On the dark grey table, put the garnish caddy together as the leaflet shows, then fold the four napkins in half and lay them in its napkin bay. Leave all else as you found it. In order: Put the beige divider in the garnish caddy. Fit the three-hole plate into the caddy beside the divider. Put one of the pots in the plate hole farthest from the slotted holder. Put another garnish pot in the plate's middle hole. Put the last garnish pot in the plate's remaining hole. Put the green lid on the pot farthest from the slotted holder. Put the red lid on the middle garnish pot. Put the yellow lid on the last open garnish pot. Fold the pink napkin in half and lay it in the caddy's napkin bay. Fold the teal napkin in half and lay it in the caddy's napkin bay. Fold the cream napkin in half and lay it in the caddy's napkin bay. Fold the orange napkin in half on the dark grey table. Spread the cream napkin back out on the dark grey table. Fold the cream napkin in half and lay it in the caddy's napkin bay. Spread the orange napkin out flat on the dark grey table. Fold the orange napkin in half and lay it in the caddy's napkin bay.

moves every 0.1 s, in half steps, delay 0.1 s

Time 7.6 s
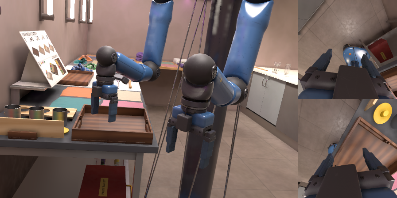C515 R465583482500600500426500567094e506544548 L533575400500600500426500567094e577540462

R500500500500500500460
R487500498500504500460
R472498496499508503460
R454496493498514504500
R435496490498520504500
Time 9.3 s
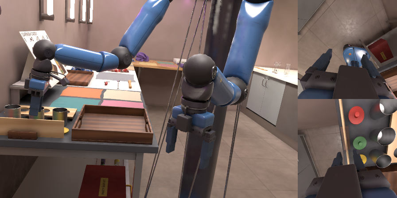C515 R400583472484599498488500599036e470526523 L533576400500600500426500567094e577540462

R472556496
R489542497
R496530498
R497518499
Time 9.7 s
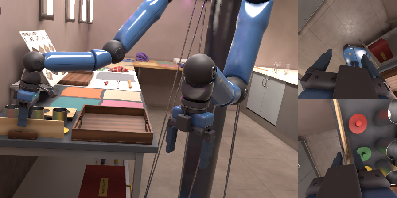C515 R394594472483599498489500599036e466522521 L533576400500600500426500567094e577540462

R500508500
hold
hold
R500500500
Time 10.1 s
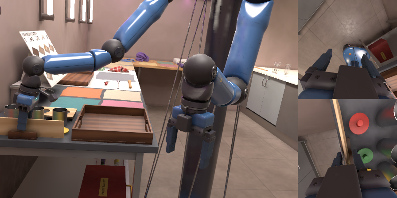C515 R394596471483598498489500599036e466522521 L533576400500600500426500567094e577540462

hold
R500500500500500500464
hold
R501498497
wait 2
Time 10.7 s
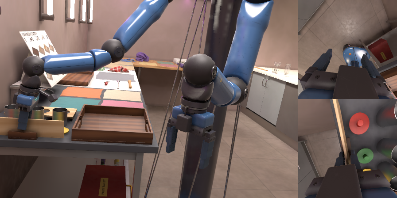C515 R394596471483598498489500599010e466522521 L533576400500600500426500567094e577540462

hold
hold
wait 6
R501486502
R501470502
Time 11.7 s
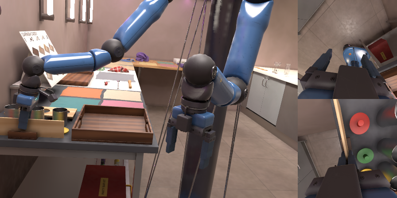C515 R394595471483598498489500599010e466522521 L533576400500600500426500567094e577540462

R500454500
R502442499
R511442503
R523448507502502499500
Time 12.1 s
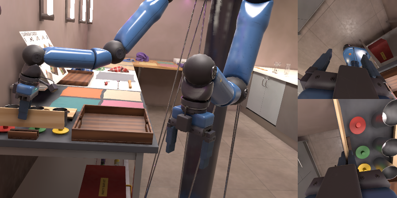C515 R395583471483598498489500599010e468524522 L533576400500600500426500567094e577540462

R538462512
R551478514
R558492514
R562498516
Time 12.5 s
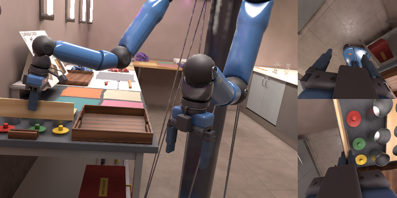C515 R405578474483598498490500600010e476530526 L533576400500600500426500567094e577540462

R563500518
R565498519
R568498519
R571500520
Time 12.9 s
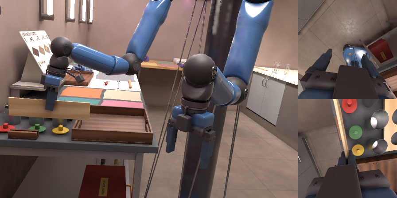C515 R420577478483598498490500600010e487537533 L533576400500600500426500567094e577540462

R573500519
R575498520
R577498523
R579500526
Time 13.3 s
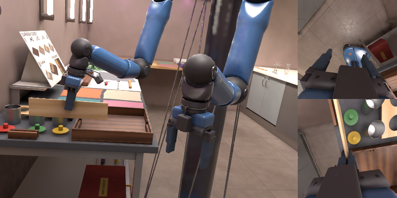C515 R437577482483598498490500600010e498542541 L533576400500600500426500567094e577540462

R581500533
R582500539
R581500549
R576502559
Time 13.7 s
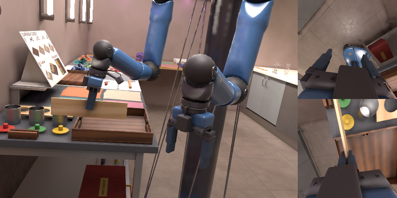C515 R455577491483598498490500600010e510545554 L533576400500600500426500567094e577540462

R567504567
R559504574
R549506573
R541508564
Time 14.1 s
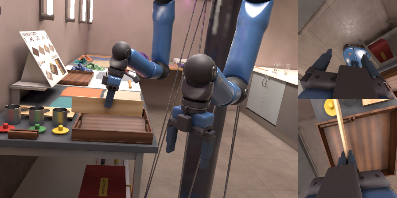C515 R469578507483598498490500600010e522543571 L533576400500600500426500567094e577540462

R528516542
R513522518
R503520505
R500512500
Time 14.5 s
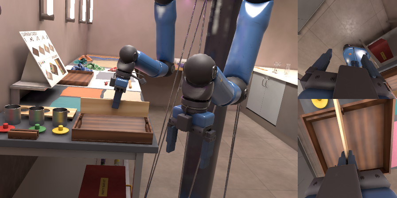C515 R473582513483599499490500600010e527542578 L533575400500600500426500567094e577540462

R500506500
hold
hold
R500498500
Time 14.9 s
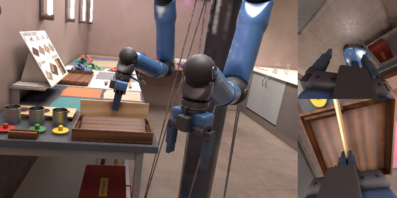C515 R473583513483599499490500600010e527542578 L533576400500600500426500567094e577540462

hold
R500500500
R500502500
R500506500500498500500
R500508500
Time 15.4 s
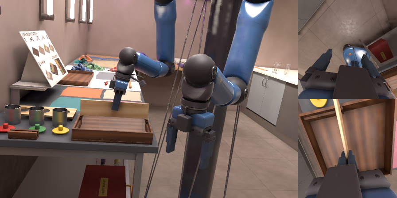C515 R472584512483599498490500599010e527542578 L533576400500600500426500567094e577540462

R501508502
R500508500
R500510500
R500510500
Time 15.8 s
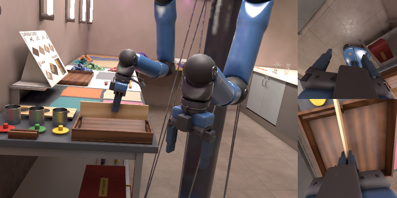C515 R472586512483599498489500599010e527541578 L533576400500600500426500567094e577540462

R500510500
R500510500
R501510502
R501510502
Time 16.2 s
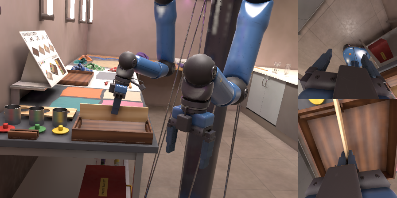C515 R472588512483599498489500599010e527541579 L533576400500600500426500567094e577540462

R500510500
R500510500
R500510500
R500510500
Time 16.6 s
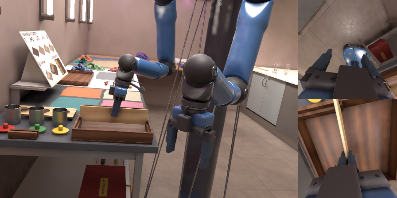C515 R472591513483599498489500599010e528541579 L533576400500600500426500567094e577540462

R500510500
R500510500
R501510502
R503510501
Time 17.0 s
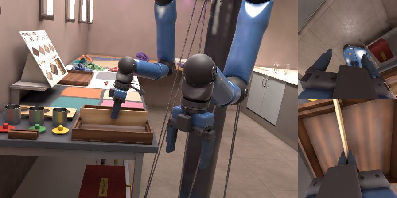C515 R472593513483599498489500599010e528541579 L533576400500600500426500567094e577540462

R502510499
R500508500
R500508500
R500506500
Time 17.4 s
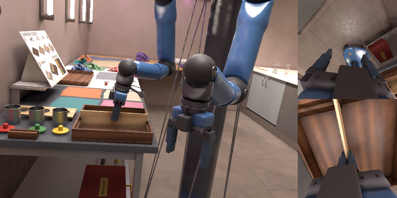C515 R472595513483598498489500599010e528541579 L533576400500600500426500567094e577540462

R500500500
hold
hold
hold
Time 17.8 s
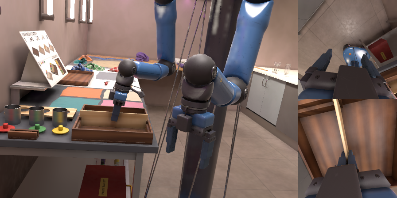C515 R472595512483598498489500599010e528541579 L533576400500600500426500567094e577540462

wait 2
R500500500500500500540
R500500500500500500540
R500500500500500500540
R500500500500500500540
R501500502500500500531
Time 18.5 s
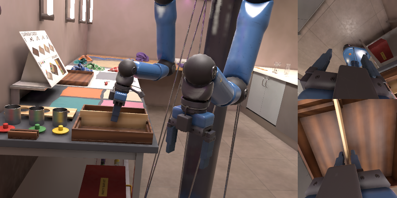C515 R472595512483598498489500599038e528541579 L533576400500600500426500567094e577540462

hold
R500498500
hold
hold
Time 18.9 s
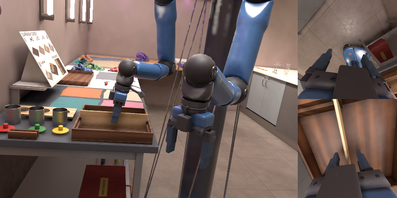C515 R472595513483598498489500599054e528541580 L533576400500600500426500567094e577540462

R500500500
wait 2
R500486500
R500468500
R494450501
R487442501502498499500
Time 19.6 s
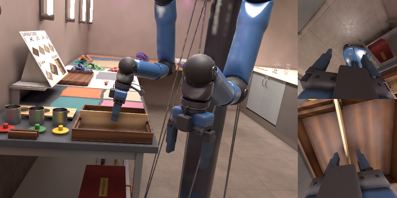C515 R472591513483598498489500599054e528541579 L533576400500600500426500567094e577540462

R477456500502486499500
R468476501501474497500
R459490502502468496500
R453498503502466496500
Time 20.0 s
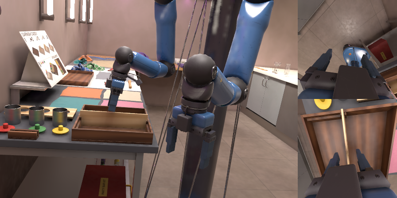C515 R466582513485599497476500597054e526543572 L533576400500600500426500567094e577540462

R452500501502468496500
R452500501503468498500
R450500502502468499500
R451500504501468497500
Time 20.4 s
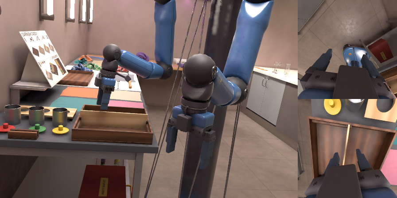C515 R455582513488599495452499588054e521544565 L533576400500600500426500567094e577540462

R452500506502466496500
R450500507503466498500
R451500509501468497500
R451502511501468497500
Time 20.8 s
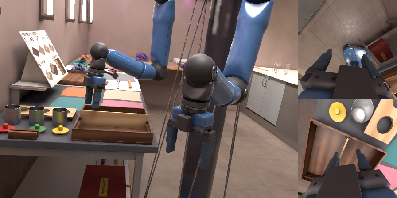C515 R444583515493600493431500572054e513545558 L533576400500600500426500567094e577540462

R447502513503468498500
R446502515504468500500
R445504517504468500500
R444506520504468500500
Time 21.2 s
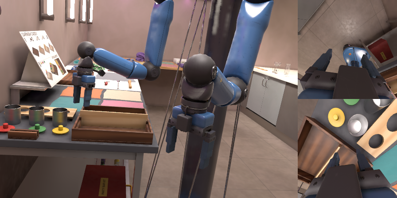C515 R432583518496600494415500553054e504544554 L533576400500600500426500567094e577540462

R444506523504468500500
R443504526504468500500
R444504527503468501500
R444506527503468501500
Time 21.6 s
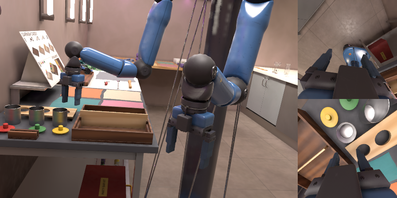C515 R420585523498600496405499530054e493542551 L533576400500600500426500567094e577540462

R441506527504466500500
R441506527504466500500
R447510525504468500500
R454518524504470500500
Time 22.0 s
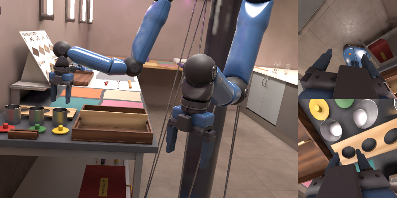C515 R407586529500600498400500504054e482539550 L533576400500600500426500567094e577540462

R462536518503478501500
R471552513501488502500
R485556507
R497548502500498500500
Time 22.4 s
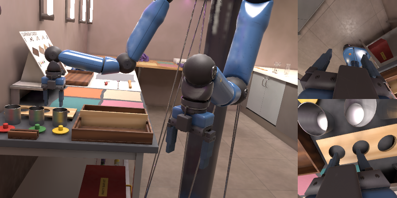C515 R399596533500600500401500490054e477537550 L533576400500600500426500567094e577540462

R500534500
R500522500
R502516499
R502512499
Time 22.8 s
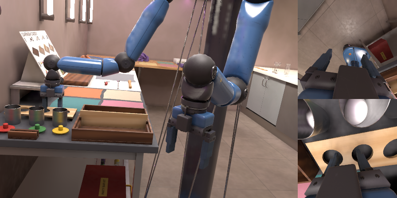C515 R399603533500600500401500489054e476537550 L533576400500600500426500567094e577540462

R500506500
hold
hold
hold
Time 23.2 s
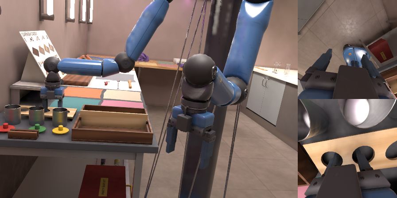C515 R399604533500600500401500489054e476537550 L533576400500600500426500567094e577540462

R501498502500500500460
R501500502500500500460
R500500500500500500460
R500500500500500500460
R500498500500500500462
hold
